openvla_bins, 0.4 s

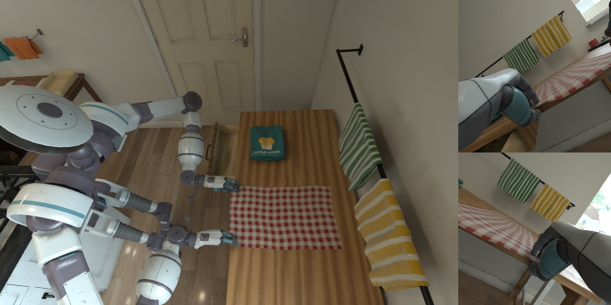R 1 426 1059, 68 46 57, 73 -34 -60, 20, tips 22 40 152, 30 80 154, 6 82 154. L 23 208 1214, 75 43 51, -66 39 64, 15, tips 22 -43 152, 30 -78 155, 6 -79 154. Base. Camera 1886, -12 -58 -81

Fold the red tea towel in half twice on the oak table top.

125 128 129 125 146 115 29 128 131 128 128 124 129 128 123 129 126 128 128 126 140 120 26 128 126 128 128 129 128 128 130 129 128 128 128
